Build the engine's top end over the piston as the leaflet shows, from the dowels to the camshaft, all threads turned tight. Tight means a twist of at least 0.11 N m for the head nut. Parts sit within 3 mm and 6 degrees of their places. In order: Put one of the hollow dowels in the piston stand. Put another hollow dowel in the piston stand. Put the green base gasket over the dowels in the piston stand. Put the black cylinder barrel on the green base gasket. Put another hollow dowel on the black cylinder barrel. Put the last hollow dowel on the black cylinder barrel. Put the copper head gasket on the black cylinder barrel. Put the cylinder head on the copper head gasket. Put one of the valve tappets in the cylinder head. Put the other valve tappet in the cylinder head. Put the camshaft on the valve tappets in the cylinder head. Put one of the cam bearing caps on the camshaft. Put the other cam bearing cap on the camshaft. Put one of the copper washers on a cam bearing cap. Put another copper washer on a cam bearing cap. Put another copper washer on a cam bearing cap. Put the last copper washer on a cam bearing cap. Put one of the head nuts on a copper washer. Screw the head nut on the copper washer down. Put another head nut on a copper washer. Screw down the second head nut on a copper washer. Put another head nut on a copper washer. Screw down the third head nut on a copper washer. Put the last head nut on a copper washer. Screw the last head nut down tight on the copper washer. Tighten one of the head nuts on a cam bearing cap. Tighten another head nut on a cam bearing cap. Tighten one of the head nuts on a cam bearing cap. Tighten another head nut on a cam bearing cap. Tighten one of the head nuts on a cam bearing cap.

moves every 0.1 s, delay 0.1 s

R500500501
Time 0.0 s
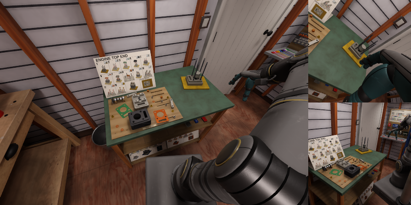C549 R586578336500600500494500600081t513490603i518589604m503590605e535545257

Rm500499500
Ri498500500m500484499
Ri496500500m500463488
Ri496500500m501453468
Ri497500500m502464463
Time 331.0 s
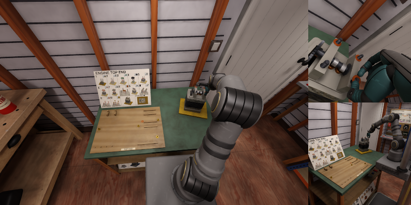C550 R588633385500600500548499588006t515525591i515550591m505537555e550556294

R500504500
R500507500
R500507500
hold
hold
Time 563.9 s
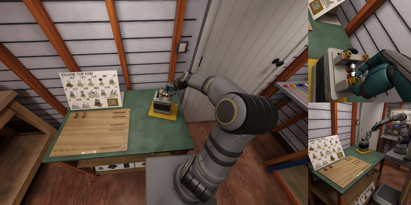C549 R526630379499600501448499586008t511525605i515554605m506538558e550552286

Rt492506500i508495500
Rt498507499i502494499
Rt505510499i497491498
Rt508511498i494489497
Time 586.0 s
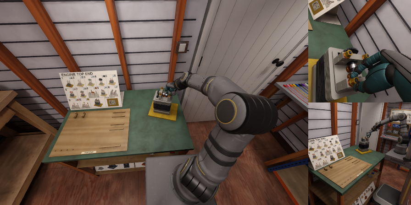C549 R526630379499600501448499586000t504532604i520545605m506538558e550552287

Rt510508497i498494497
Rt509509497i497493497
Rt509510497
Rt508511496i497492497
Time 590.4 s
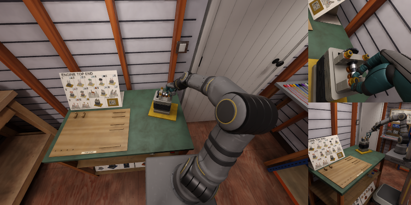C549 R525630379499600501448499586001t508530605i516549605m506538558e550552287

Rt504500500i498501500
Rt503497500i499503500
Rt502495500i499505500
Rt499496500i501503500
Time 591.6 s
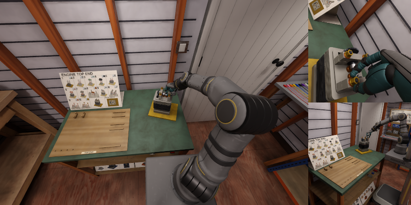C549 R526631379499600501448499586000t504532604i522546604m506538558e550552287

Rt509507499
Rt509508498i497495498
Rt508509497
Rt506510497i497494497
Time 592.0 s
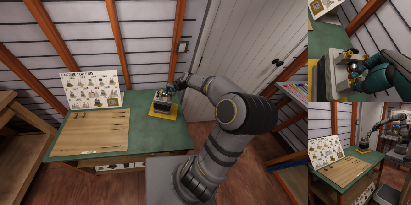C549 R525630379499600500448499586000t509530605i519546605m506538558e550552287

Rt505510496
R502500502t505510496i497493497
hold
Rt503510496
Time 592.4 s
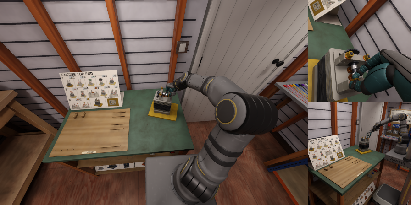C549 R526627376499600500447499585000t513531605i515547605m506538558e552549285

Rt499497500i499504500
Rt498493500i499507500
hold
Rt494496500i503504500
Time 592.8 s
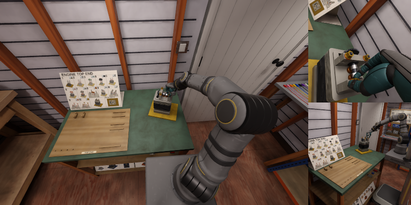C549 R527627377499600500447499585003t515529604i513551605m506538558e552549285

Rt491500500i508500500
Rt489504500i510497500
Rt492506500i508494500
Rt497507500i502493500
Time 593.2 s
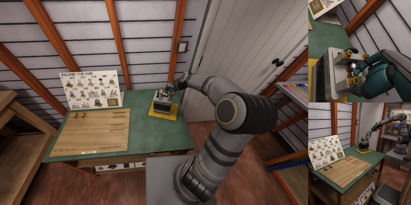C549 R526631379499600501448499586007t506526604i520553605m506538558e550552287

Rt504509499i497491498
Rt509511498i495489497
Rt510507499i496493498
hold
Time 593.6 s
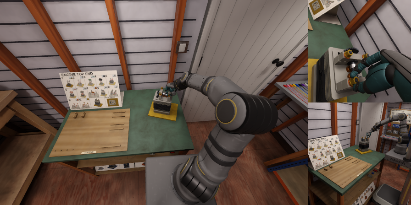C549 R526631379499600500448499586000t504532604i521546605m506538558e550552287

hold
Rt508508497i497494497
Rt508509497i497494497
Rt508510496i497493496
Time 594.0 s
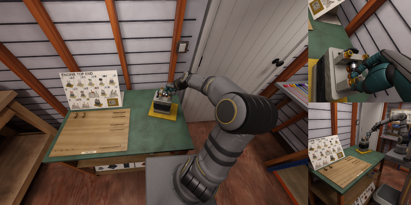C549 R526631379499600500448499586000t508531605i519546605m506538558e550552287

Ri497493497
Rt506511496
hold
Rt500499500i498502500
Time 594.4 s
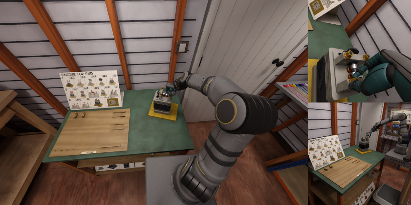C549 R525631379499600500448499586000t513530605i515549605m506538558e550552287

Rt499496500i498505500
Rt499494500i498506500
Rt497496500i501504500
Rt493499500i506501500
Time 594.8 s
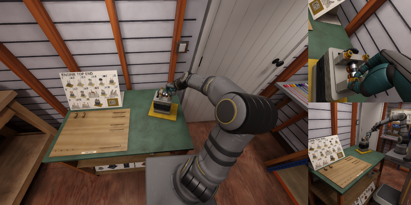C549 R526631379499600501448499586006t514527605i513553605m506538558e550552287

Rt489503500i509497500
Rt489505500i509495500
Rt495506499i505494499
Rt502509499i499492499
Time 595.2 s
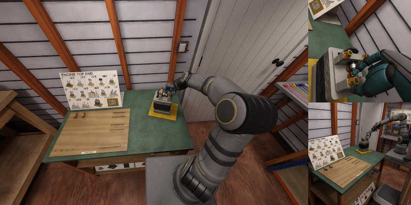C549 R526631379499600501448499586005t504527605i522552605m506538558e550552287

Rt508511498i495489497
Rt509510498i495490497
Rt509507499i497494498
Ri497494498
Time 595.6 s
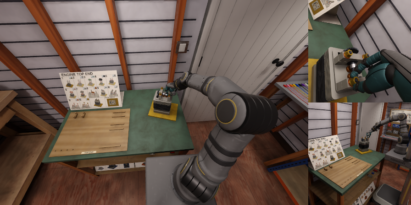C549 R526631379499600501448499586000t504533604i521546605m506538558e550552287

Rt509507498i497494497
Rt509508497i497493497
Rt510509497i497493497
Ri497492497
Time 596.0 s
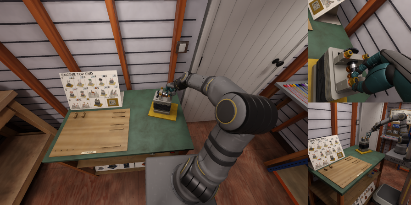C549 R526631379499600501448499586000t506531605i518548605m506538558e550552287

Rt509510496
hold
hold
Rt503498500i498503500
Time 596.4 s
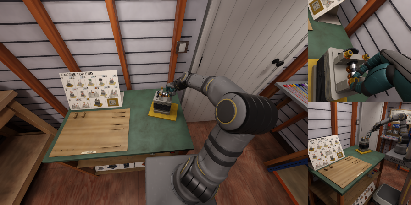C549 R526631379499600501448499586002t510529604i515549605m506538558e550552287

Rt503495500i498505500
Rt501496500
Rt496498500i504502500
Rt491501500i508499500
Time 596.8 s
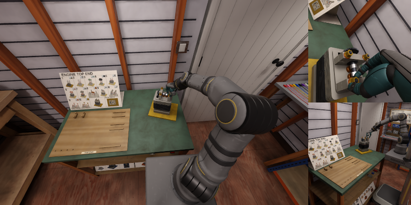C549 R526631379499600501448499586007t513526604i513553605m506538558e550552287

Rt489505500i510496500
Rt493506500i507495500
Rt499508500i501493499
Rt506510499i497490498
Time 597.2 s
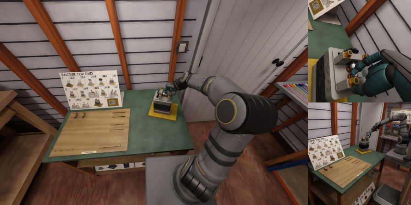C549 R526631379499600501448499586003t503529605i523551606m506538558e550552287

Rt509511498i495489496
Rt510507499i496494498
hold
Rt510507498
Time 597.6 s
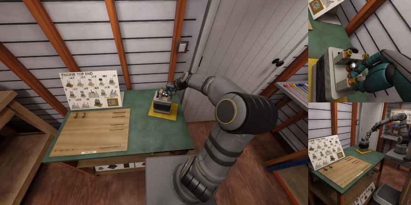C549 R526631379499600500448499586000t504532605i520545605m506538558e550552287

Ri497494497
Rt509509497
Rt509510496i497492496
Ri497492496
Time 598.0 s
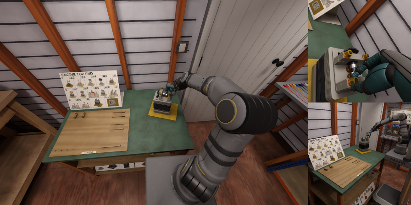C549 R526631379499600501448499586000t507530605i518548605m506538558e550552287

Rt508511496
R500500500
Rt502499499i499501500
Rt502496499i500504500
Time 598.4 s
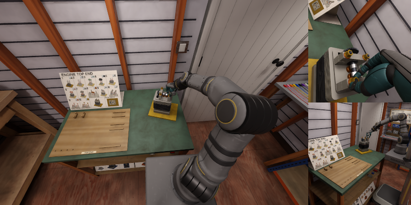C549 R526631379499600501448499586002t512529605i513550605m506538558e550552287

Rt501496500i499505500
Rt497497500i502503500
Rt493500500i507500500
Rt489503500i510497500
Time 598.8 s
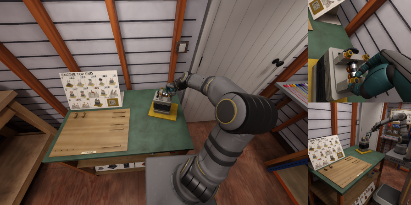C549 R525631379499600501448499586008t513526604i513554605m506538558e550552287

Rt490505500i509495500
Rt496507500i503494500
Rt504509499i498491498
Rt509511499i495489497
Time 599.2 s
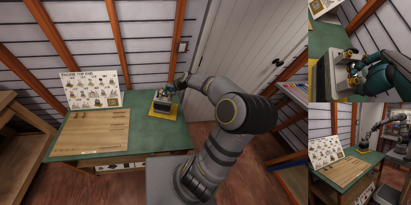C549 R525631379499600501448499586002t502529604i524550605m506538558e550552287

Rt511508499i496492498
Ri497495498
Ri497495498
Rt509508497
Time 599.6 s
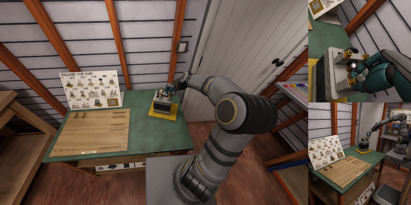C549 R526631379499600501448499586000t505531605i520546605m506538558e550552287

Rt509509497i497494497
Ri497493497
Rt509510496i497492496
hold
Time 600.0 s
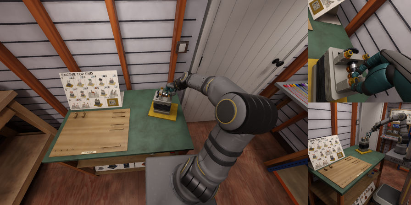C549 R525631379499600501448499586001t508530605i517548605m506538558e550552287

Rt508512496i499491497
Rt503500500i498501500
Rt503498500i499504500
Rt502496500i499505500
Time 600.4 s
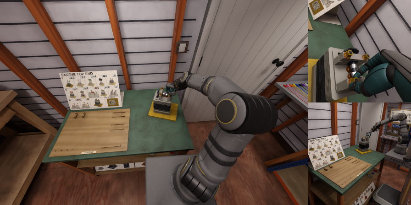C549 R525631379499600501448499586003t512529605i514550605m506538558e550552287

Rt500497500i501504500
Rt495499500i505501500
Rt490502500i508498500
Rt489505500i509495500
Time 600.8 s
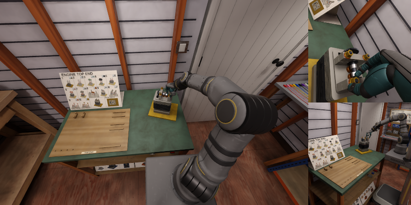C549 R525631379499600500448499586008t512525605i515555605m506538558e550552287

Rt494506499i506494499
Rt501508499i501493499
Rt507510499i496490498
Rt509511498i495490497
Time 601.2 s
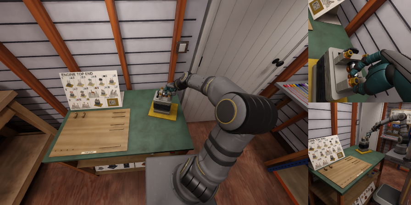C549 R525631379499600501448499586000t502530604i523548605m506538558e550552287

Rt509507499i496494498
Rt509507498
R500500501t509508498
Rt507509497i498495497
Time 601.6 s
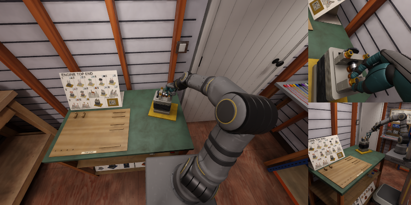C549 R525631379499600500448499586000t507531605i519545605m506538558e550552287

Ri497495497
Rt506510496
Ri497494498
Rt505511496
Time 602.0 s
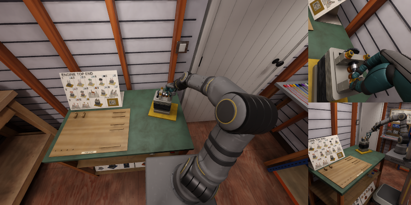C549 R525631379499600500448499586000t511530605i517547604m506538558e550552287

hold
Rt499497500i498504500
Rt498494500i499507500
Rt497494500
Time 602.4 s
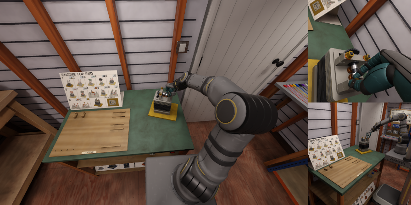C549 R526628377499600500447499585000t515531604i514549605m506538558e552549285

Rt494496500i503503500
Rt491500500i507499500
Rt490504500i510496500
Rt492506500i507495500
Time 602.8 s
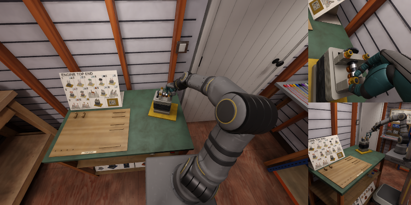C549 R526631379499600501448499586008t509525604i516554605m506538558e550552287

Rt498507499i502494499
Rt505509499i497491498
Rt508511498i495489497
Rt509507499i496493498
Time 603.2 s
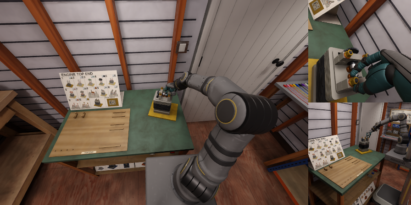C549 R526631379499600501448499586000t503532604i522547604m506538558e550552287

Rt509507499i497494498
hold
Ri498494498
hold
hold
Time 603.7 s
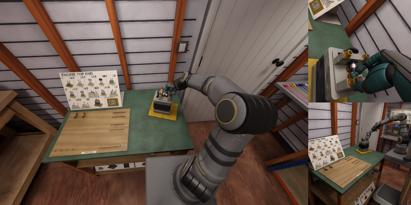C549 R526631379499600501448499586000t506531605i519547605m506538558e550552287

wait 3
Rt505510497i498492496
Rt502505498i500497498
Rt498499499i503502499
Rt497497500i504504500
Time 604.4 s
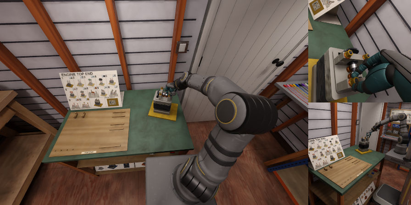C549 R525631379499600500448499586000t505531605i519548605m506538558e550552287

Rt500496500i501505500
Rt504496500i497505501
Rt507496500i493504500
Rt508497500i493502500
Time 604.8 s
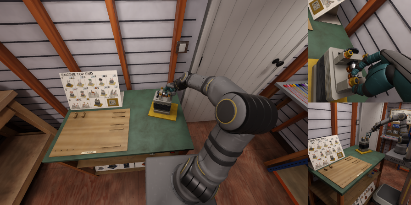C549 R526631379499600500448499586005t505527604i521553605m506538558e550552287

Rt499500500i501499500m500500501
Rt501499500i499500500m500499503
Rt502499500i497500500m500499504
Rt504503500i496502500
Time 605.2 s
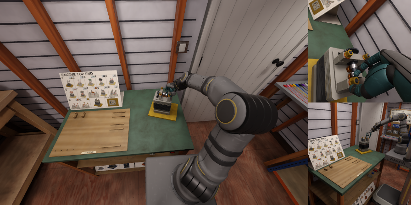C549 R526631379499600501448499586008t509525604i517554605m506538559e550552287

Rt502505500i498498500
hold
Ri500497500
Rt500499500i500496500
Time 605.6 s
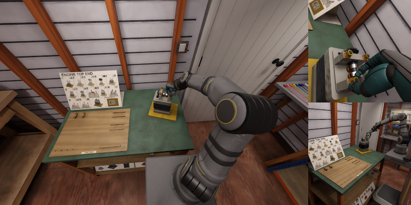C549 R526631379499600500448499586005t512528605i513553605m506537562e550552287

Rt500501500i499500500
Rt500506498i500497499m500500499
Rt501506498m500500497
Rt501506498
Rt500505499m500500497
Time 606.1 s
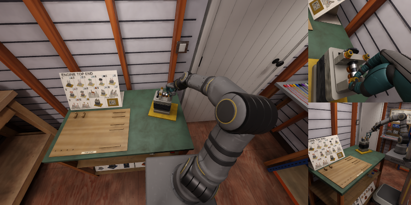C549 R525631379499600500448499586003t513529604i513552605m506537561e550552287

Rm500500497
hold
hold
hold
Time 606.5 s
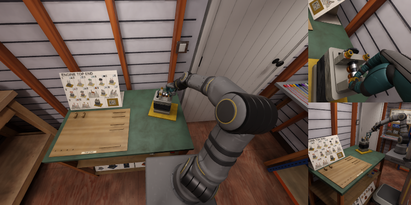C549 R525631379499600500448499586003t513529604i513552605m506537558e550552287

hold
hold
hold
hold
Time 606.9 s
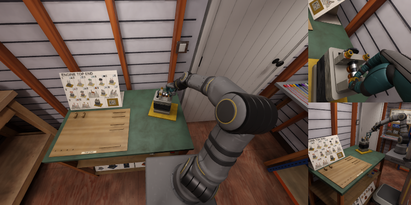C549 R526631379499600501448499586003t513529605i513552605m506537557e550552287

hold
hold
hold
hold
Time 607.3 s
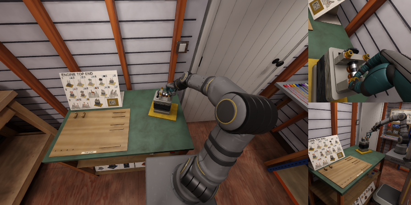C549 R526631379499600501448499586003t513529605i513552605m506537557e550552287

hold
Rt501506498i501495498m500500501
Rt500496500i500504500m500500502
Rt499495500i501505500m500500503
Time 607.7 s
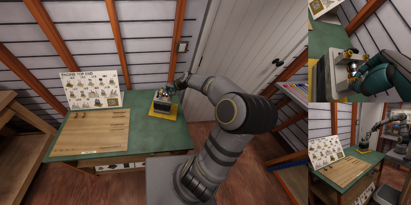C549 R525631379499600501448499586002t513529604i513552605m506537557e550552287

Rt495496500i504504500
Rt491500500i508500500m500500502
Rt489504500i510496500m500500502
Rt492506500i507495500
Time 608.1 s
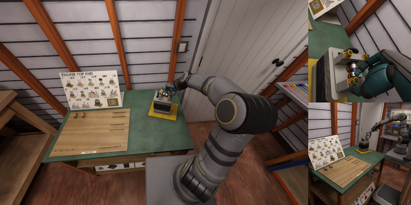C549 R526631379499600501448499586009t509525605i517556605m506537560e550552287

Rt499508500i502493500
Rt506510499i497491498m500501501
Rt509511498i495489497
Rt510507499i496493498
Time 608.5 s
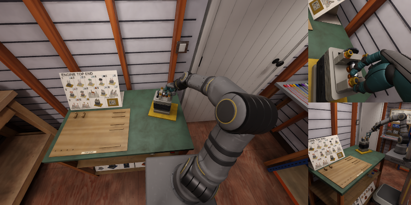C549 R526631379499600501448499586000t503532605i523548605m506537562e550552287

Rm500500501
Rt509507498i497495498
Ri496495497
Rt509509497i496494497
hold
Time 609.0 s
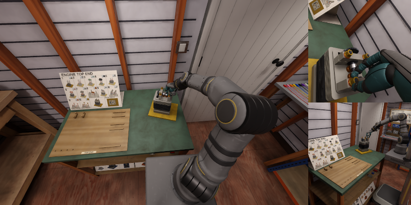C549 R526631379499600501448499586000t507531605i519548605m506538563e550552287

Rt509510496i497493497
hold
Rt508511496
Rt504499500i499503501
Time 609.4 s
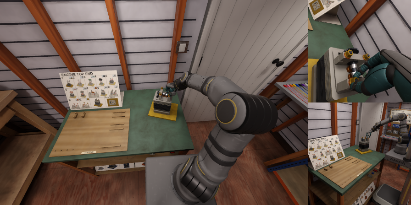C549 R525631379499600500448499586002t510530605i514550605m506538563e550552287

Rt503496500i499505501
Rt501495500i499506500
Rt497497500i501504500
Rt492499500i506501500
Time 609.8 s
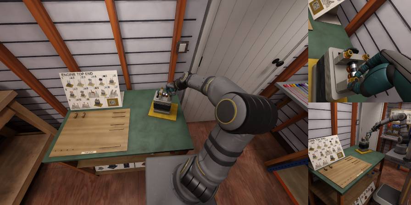C549 R525631379499600501448499586007t514526605i513554605m506538563e550552287

Rt489503500i510497500
Rt489505500i510495500
Rt495507499i505494499
Rt503509499i499492498
